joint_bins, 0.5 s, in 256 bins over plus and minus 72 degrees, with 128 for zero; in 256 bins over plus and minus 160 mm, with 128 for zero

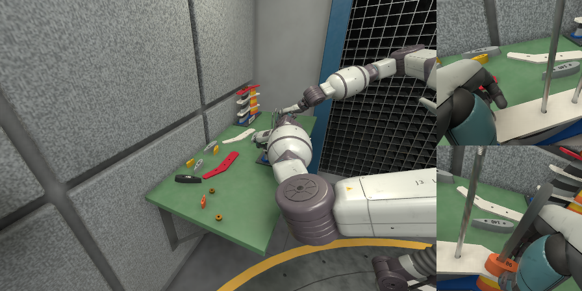R joints 115 100 -109 122 40 -52 83, 553 -585 909, 13 10 -99, 79 -61 5, 12, tips 23 44 152, 34 78 154, 10 76 154. L joints 94 1 -90 91 33 -60 94, 627 -399 883, -11 -43 -89, -97 25 0, 35, tips 24 -20 140, 24 -96 141, 8 -55 92. Torso joints 457. Base. Camera 587 525 1422, 28 -83 -49, -96 -28 -8

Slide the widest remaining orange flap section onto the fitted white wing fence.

128 128 128 128 128 128 128 36 125 102 138 130 144 133 130 141 134 128 128 128 128 128 128 128 74 128 128 128 128 128 128 128 128 128 128 128 128 128
